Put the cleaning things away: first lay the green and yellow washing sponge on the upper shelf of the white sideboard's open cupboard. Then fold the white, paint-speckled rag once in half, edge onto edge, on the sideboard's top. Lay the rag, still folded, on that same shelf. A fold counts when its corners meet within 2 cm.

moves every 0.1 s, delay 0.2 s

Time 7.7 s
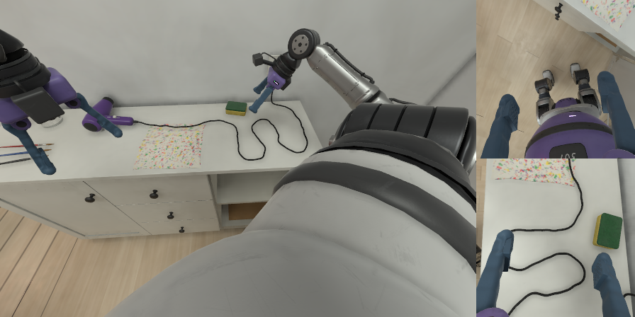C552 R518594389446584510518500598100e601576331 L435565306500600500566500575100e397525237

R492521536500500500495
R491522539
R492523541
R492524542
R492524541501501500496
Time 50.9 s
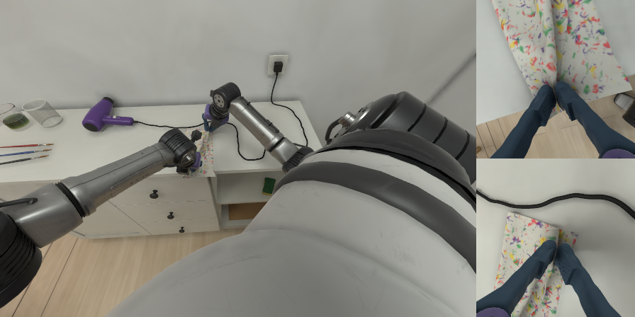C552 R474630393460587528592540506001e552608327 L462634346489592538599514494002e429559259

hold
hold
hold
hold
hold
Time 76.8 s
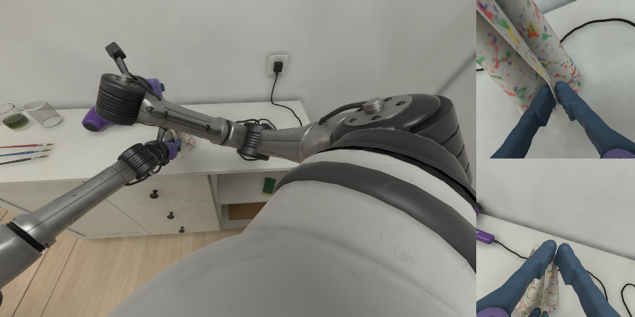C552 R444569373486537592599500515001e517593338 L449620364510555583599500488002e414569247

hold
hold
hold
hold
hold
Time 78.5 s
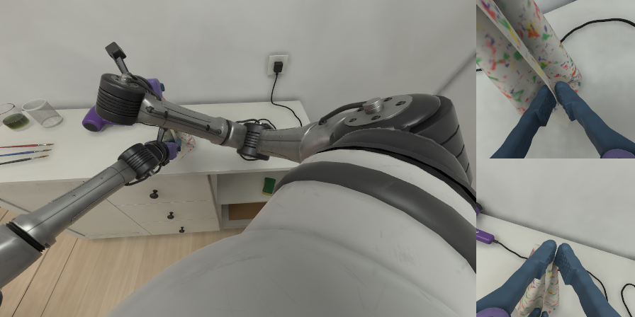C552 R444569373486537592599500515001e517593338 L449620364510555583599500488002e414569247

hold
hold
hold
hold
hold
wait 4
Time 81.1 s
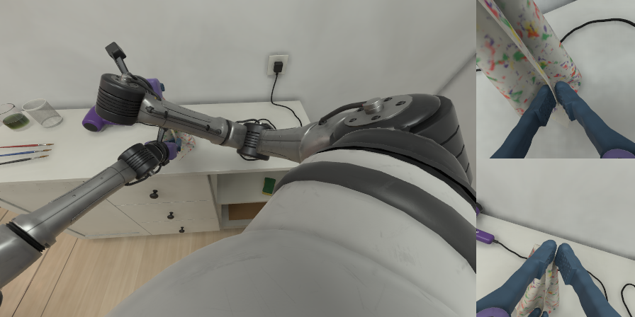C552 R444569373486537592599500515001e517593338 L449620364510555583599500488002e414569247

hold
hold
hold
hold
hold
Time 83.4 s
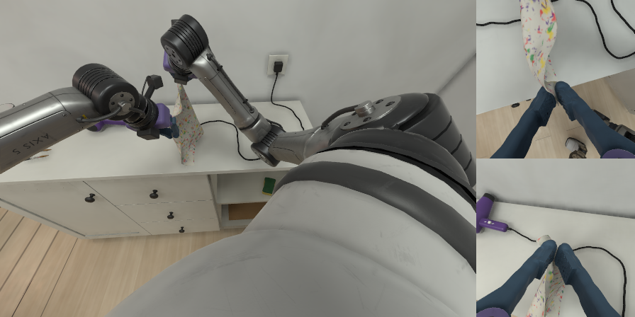C552 R461572387464568564592536513001e529597338 L461587343514588545599484501002e410540251

R506502504493499504500 L513477496492499498500
R506501503493499503500 L512480497493499498500
R505501502494499503500 L510483498494500498500
R504501502496499502500 L508486498495500498500
R502501501498499501500 L504492499
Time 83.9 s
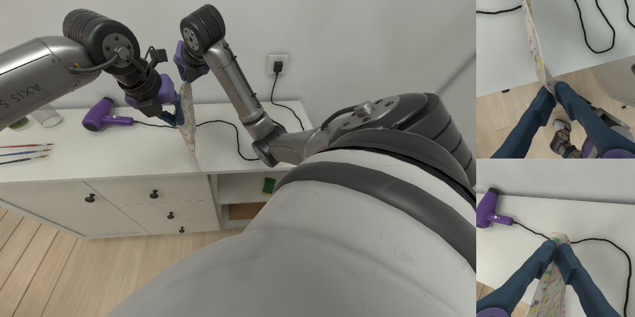C552 R465573389458573553589544510001e529597338 L467576341517593533598480505002e416533255

L501498500
L500500500
hold
hold
hold
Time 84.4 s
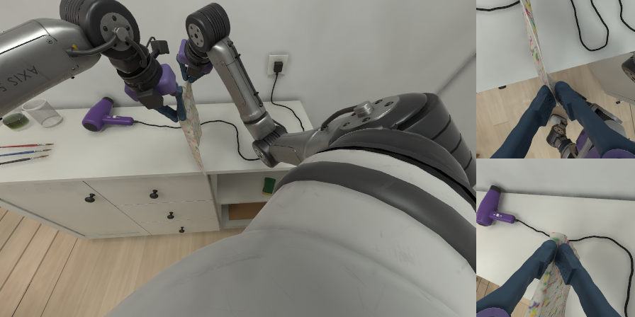C552 R465573390457574552589545510001e530598338 L468573341518593531598479506002e418532256

hold
hold
hold
hold
hold
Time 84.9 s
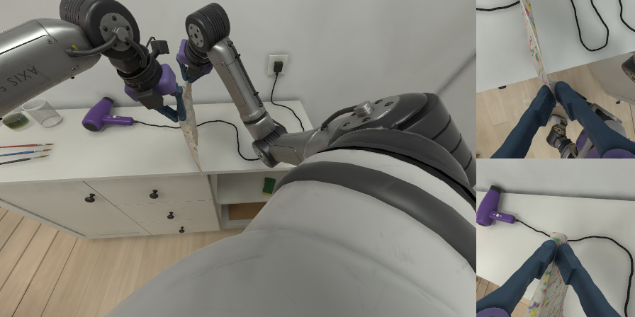C552 R465573390457574552589545510001e530598338 L468573341518593531598479506002e418532256

hold
hold
hold
hold
hold
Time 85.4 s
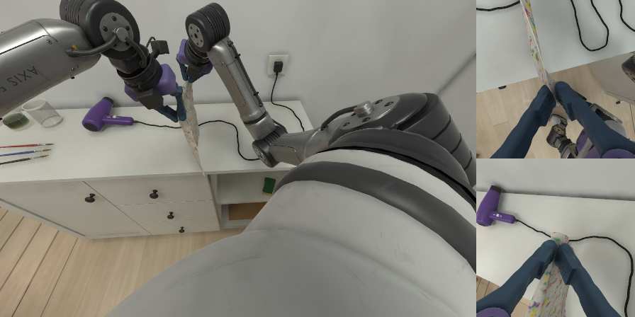C552 R465573390457574552589545510001e530598338 L468573341518593531598479506002e418532256

hold
hold
hold
hold
hold
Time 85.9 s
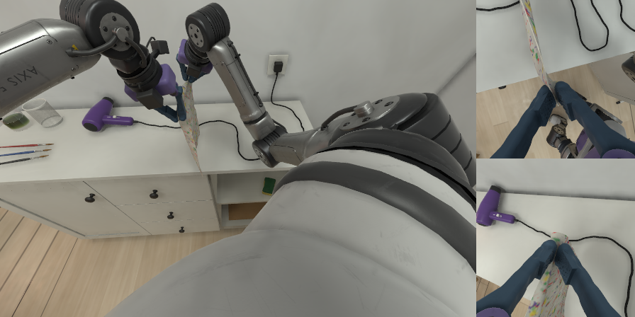C552 R465573390457574552589545510001e530598338 L468573341518593531598479506002e418532256

R495504500499500499500 L494504500
R488508500498499498500 L488508500500500501500
R483511500498499497500 L484511500
R482512499499499497500 L482512499500499501500
R480514499498499497500 L480514499499498501500
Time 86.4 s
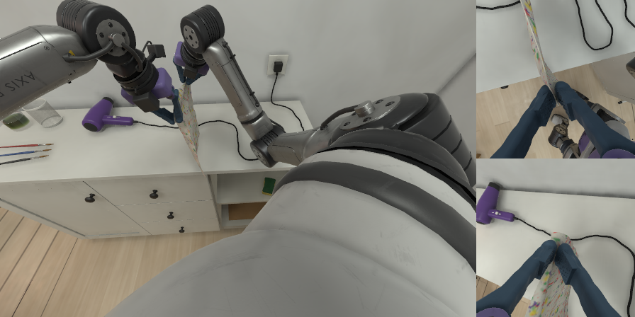C552 R461576390458576550590543510001e527597338 L464576341517594531598480506002e415534255

R478517499498499496500 L479517499499498501500
R477519499498499496500 L477519499499497501500
R477520499498499496500 L477520498500496502500
R478521498497500496500 L477521498500496502500
R477522498497499496500 L478523498499496501500
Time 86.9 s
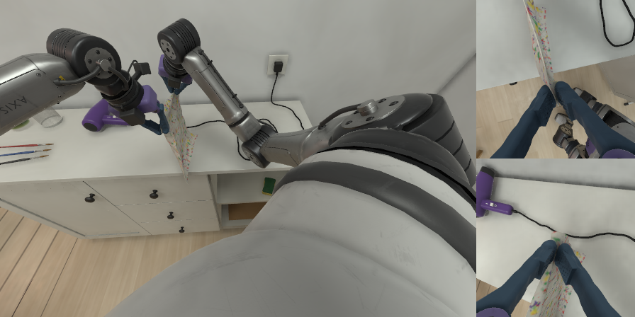C552 R449586389464581546593536510001e521596336 L452586340514594531598482511002e410538251

R478523499498499496500 L477523499499496501500
R479523498498499497500 L478523499500497501500
R480522498498500497500 L480522499500497501500
R481521498498500496500 L481521499499496501500
R483520498498499497500 L483520498499497502500
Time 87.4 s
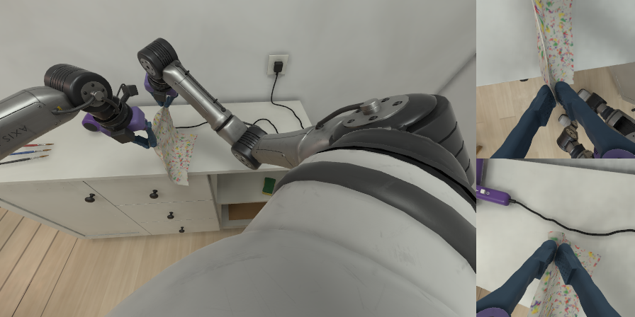C552 R438597388469585542595530509001e515595334 L441597340510595531597484517002e407543248

R485518499498499497500 L484518499500497501500
R488515499 L487515499500497501500
R490511499499500498500 L490512499
R495507499 L494507499
L498502500
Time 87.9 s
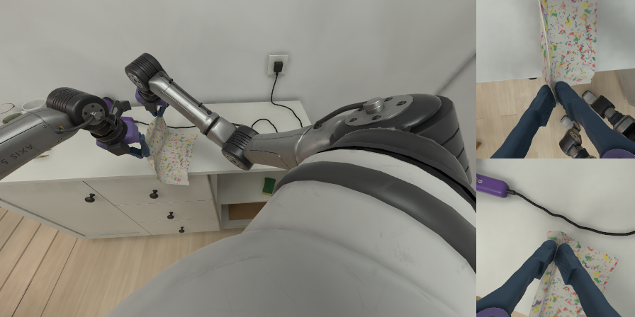C552 R430607388474588539596525509001e509593332 L433607339507595530596486522002e405548246

hold
hold
hold
hold
hold
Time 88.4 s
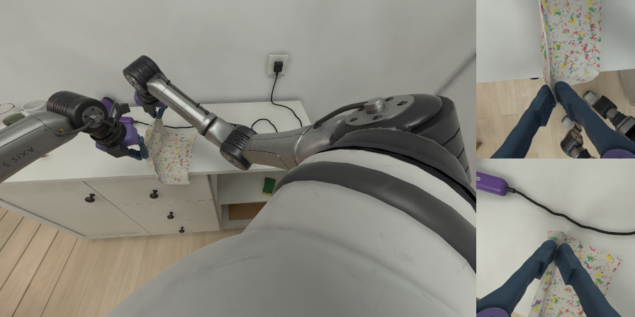C552 R429608388474589538597524509001e507592332 L432608339506595530596486523002e405548246

hold
hold
hold
hold
hold
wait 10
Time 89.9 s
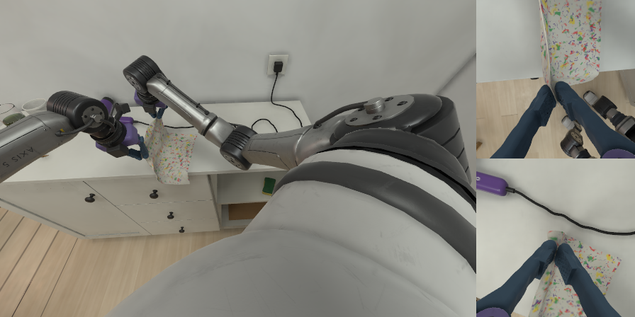C552 R429608388474589538597524509001e507592332 L432608339506595530596486522002e405548246

hold
hold
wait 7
R504496501500500501500 L505496500
R510491501501500502500 L510492501500501499500
R516486502502500502500 L516487502500502499500
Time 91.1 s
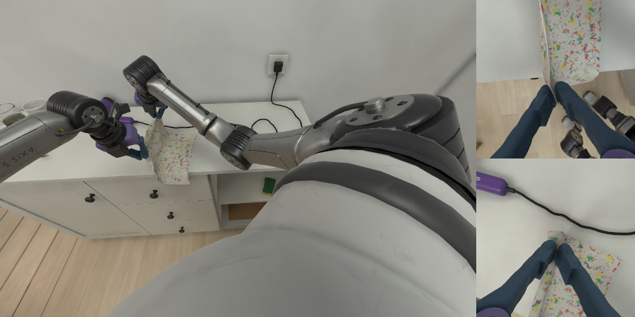C552 R429608388474589538597524509001e508593332 L432608339506595530596486523002e405548246

R520483502502500503500 L520484502500502499500
R524479502503500504500e520505507 L524480502500503499500
R527476503503501504500 L528477503500504499500e510493509
R529473504503501505500 L530475503501504499500
R531472504503500505500 L531475503501504498500
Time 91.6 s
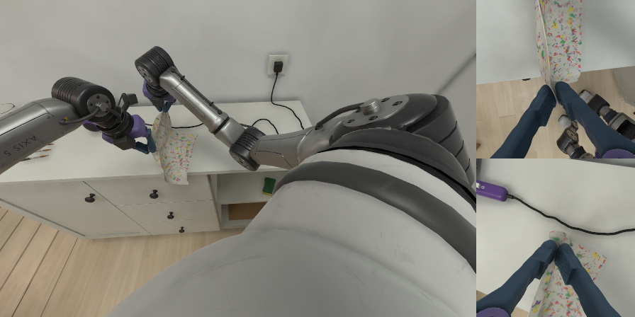C552 R438600388469586541595529510001e515595334 L441601340509595530597485519002e407545249

R532472504503501505500 L531475503500504498500
R532472503503502505500 L532475504500503498500
R530473503503502505500 L530475504501503497500
R528474504503501505500 L528477503501503497500
R525477504503501504500 L525479502501503498500
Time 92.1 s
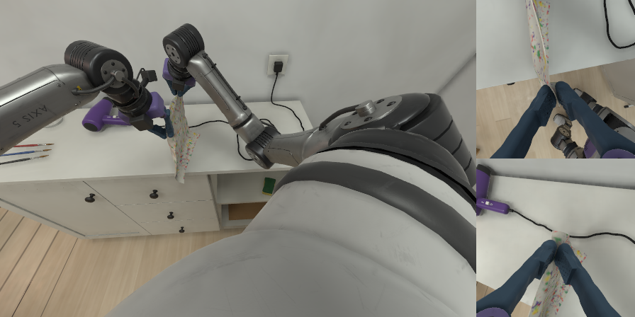C552 R457583390461579548591539510001e527598337 L460585342515594530598481511002e415538255

R521481503502501504500 L522483502501502499500
R517485502502501503500 L517487502501502498500
R512489501501501502500 L512491502
R506494501 L506495501
R501499501 L501498500
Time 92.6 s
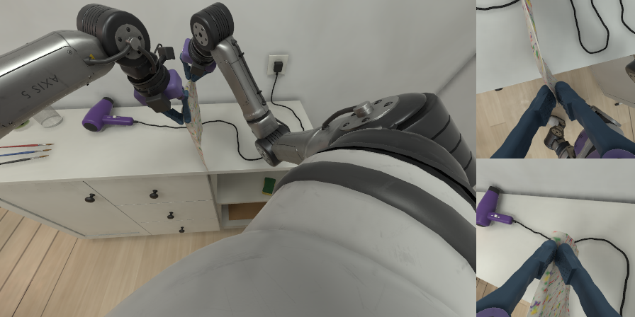C552 R468573392456573552589545511001e532597339 L471576343519593531597478507002e420535257

R495503500500500499500 L496502500
R490506499499500498500 L490506499500500501500
R486509499499500497500 L485510499
R483512499499499496500 L482512499500500501500
R479515498498499496500 L480515499499499501500
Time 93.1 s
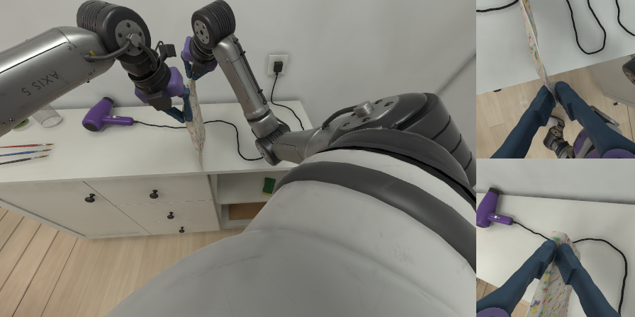C552 R467573392458574552589544510001e531597339 L470577343519593531597478506002e419535257

R478516498497499496500 L478517499499498502500
R477518498497499496500 L477518498500497502500
R476521498497499496500 L476520498500496502500
R476522499497499496500 L476522498499496501500
R477523498497499496500 L476523499499496501500
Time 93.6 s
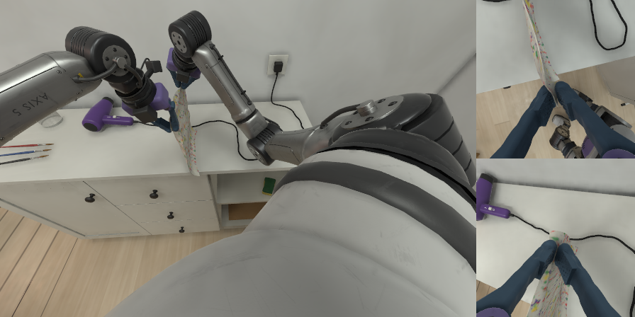C552 R456581391462579548592538510001e525596338 L460584342516594531598481509002e415539254

R478524498497499496500 L477524499499496502500
R478523498497499496500 L478523498499496502500
R480522499498499496500 L480523498499496502500
R481522499498499497500 L481522499500497502500
R483519499498500497500 L483519499500497501500
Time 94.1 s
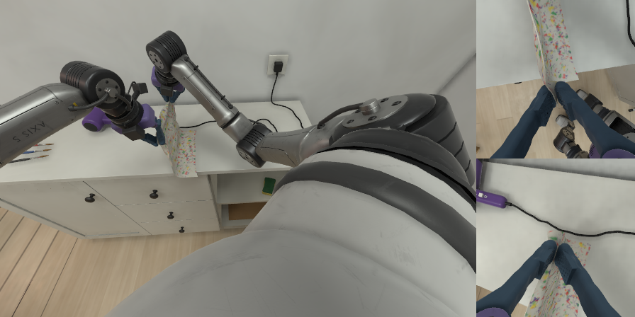C552 R443594390468585542595531510001e517595336 L447597341511595530597483517002e410544251

R485517498498500497500 L485517499500497501500
R489514499499499498500 L488513499500498501500
R492510499499499499500 L492510499499498501500
R495505499499500499500 L496506500
L499502500
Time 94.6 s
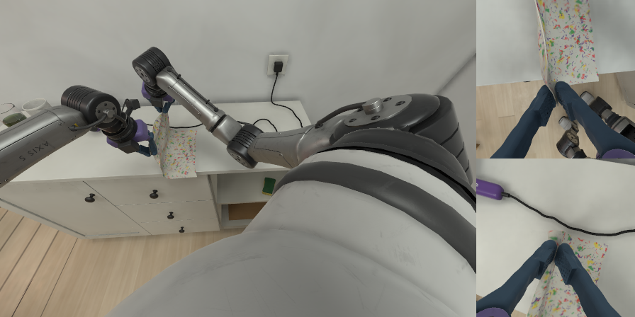C552 R435604390473588539596525509001e512593334 L438607341507595530597486522002e408549249

hold
hold
hold
hold
hold
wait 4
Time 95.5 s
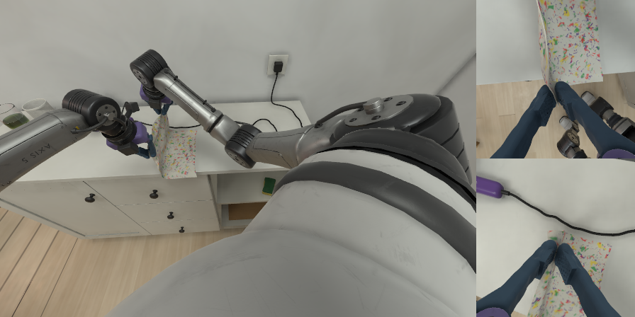C552 R433605389474589538597524509001e510593334 L437609341506595529596486523002e408549249

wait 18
R504504501500499501500 L504503500501499500500
R508508501499499502500 L509505500501497499500
R511511501498499502500 L513508500500495499500
R513512501498499502500 L516509500500494499500
R515514502498498503500 L518511500501493499500
R516516502498498503500 L519513500501493499500
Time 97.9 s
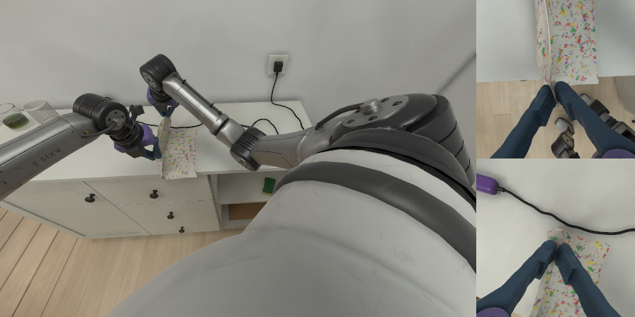C552 R437609390471589536596527510001e514595333 L441611341506595530595485528002e409550249

R517517501497499502500 L520514500502493499500
R518518501498499502500 L521515500502492499500
R518518502498498503500e523510497 L520516500502492499500
R517519501498498503500e522509497 L519517501502492499500
R516519501498499502500 L517517501502492500500
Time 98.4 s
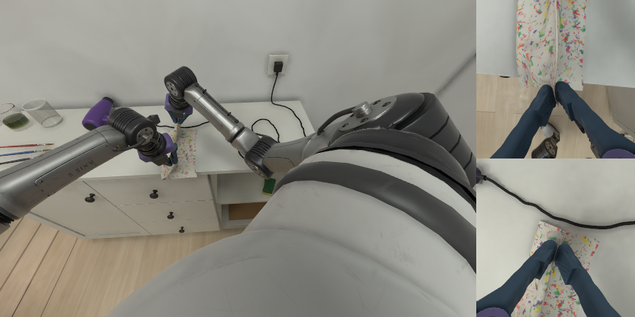C552 R446618390466588532594532512001e524602331 L452619341503594534589483541002e413554252

R514519501 L514517500502493500500
R512517501499500502500 L513516500502494500500
R510516501499500502500 L511514500502494500500
R509514501499500501500 L509512500501495500500
R507511500 L506510500501496500500
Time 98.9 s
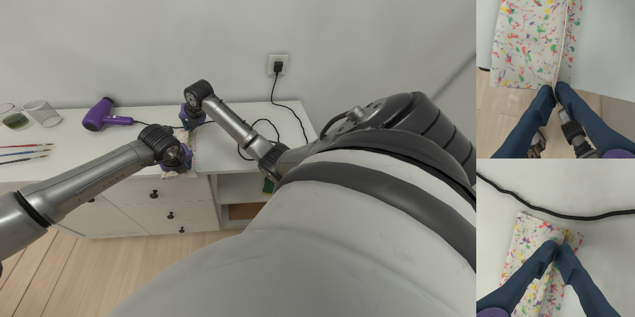C552 R454628391461588528592537512001e534606328 L460628341498593537583480552002e419559254

R503506500
hold
R500500500 L500500500
hold
hold
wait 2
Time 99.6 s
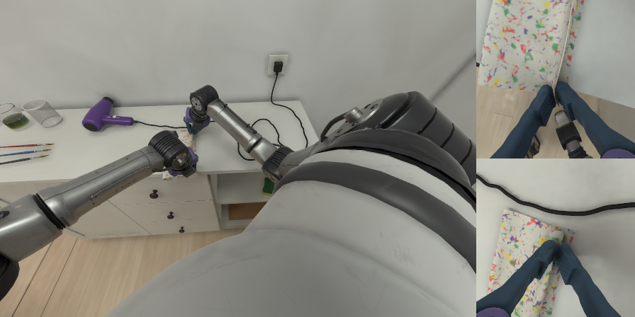C552 R457632391461588528592537512001e537608327 L463632341497592538581480556002e422561255

hold
R500500500500500501500
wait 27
R497502501 L500503500
R495503501 L500506500499499500500
R494503501 L501505500
R494503502500500500516 L501502500500500500515
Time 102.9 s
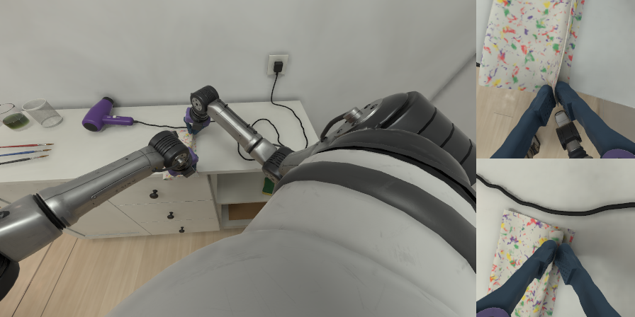C552 R456632391460587528592538512001e537608327 L462632341497592538581480556002e422561255

hold
hold
hold
R501500500
R506500501 L506498502
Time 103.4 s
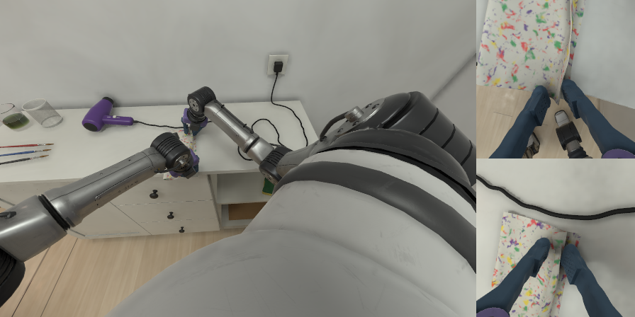C552 R454633392460587528592538512017e535607327 L463633341497593538580480556017e423562255

R512499501 L511496504
R515497502 L512491504
R514495502 L508484503
R510488501 L502476500
R507479500 L496471497499500500510
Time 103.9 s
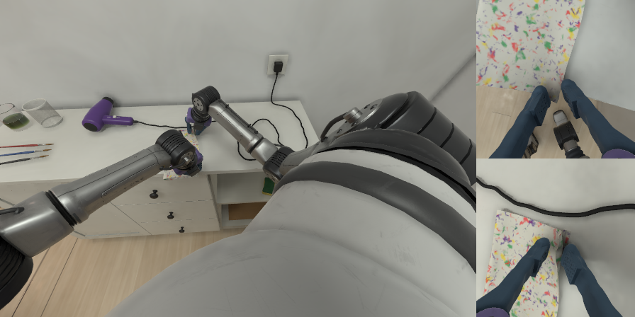C552 R458632392460587528592538512017e538608327 L466631342497593538580480556017e425561257

R507473495501499499500 L484469492498502500500e480486493
R509473488503498498506 L474468486497505501520
R514478477508497494500 L467469481496506501500
R520484468511495491511 L464469480495507502513
R522488463512494491500 L462469479495507502500
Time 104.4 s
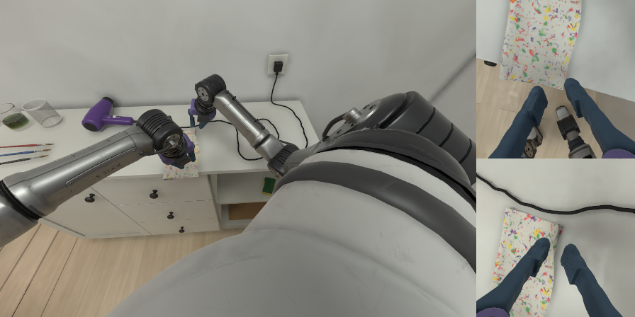C552 R464620389462587531592535516017e544608328 L459614338497594535583483553037e414551252

R521489465512495492500 L461469478495507502511
R516492472509496493500 L461469478495507502500
R511495481506497494500 L461469479495506501511
R506498490503499497500 L461470479495506501500
R502499497501500499503 L462470479495507502510
